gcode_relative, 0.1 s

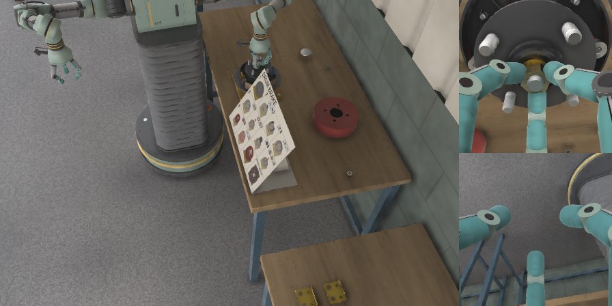R 380 -450 272, 0 0 -100, -64 77 0, 50, tips 0 -33 147, 29 16 147, -29 17 147. L 369 363 148, 0 1 -100, -94 -34 0, 17, tips 0 17 146, 13 -10 146, -16 -7 146. Base. Camera 1843 -153 1518, -59 15 -80, 25 97 0

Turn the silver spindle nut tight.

T1 G91 G1 X0.0 Y0.0 Z0.0 A0.0 B0.0 C0.0 S50.1
T2 G91 G1 X0.0 Y0.0 Z0.0 A0.0 B0.0 C-3.1 S16.8
